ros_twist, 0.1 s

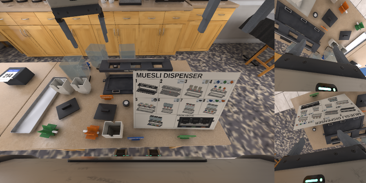R 387 -230 1197, 0 0 -100, 0 100 0, 110. L 438 160 1138, 0 0 -100, -38 93 0, 92. Base. Head 0 54. Camera 113 0 1291, 58 0 -81, 0 -100 0

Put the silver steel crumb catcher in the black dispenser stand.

right_twist: {linear: {x: 0.000, y: 0.000, z: 0.000}, angular: {x: 0.00, y: 0.00, z: 0.00}}
right_gripper: {position: 0.110}
left_twist: {linear: {x: -0.015, y: 0.111, z: -0.094}, angular: {x: -0.01, y: -0.03, z: 0.68}}
left_gripper: {position: 0.087}
cmd_vel: {linear: {x: 0.000, y: 0.000}, angular: {z: 0.00}}
head: {pan: 0.00, tilt: 0.00}
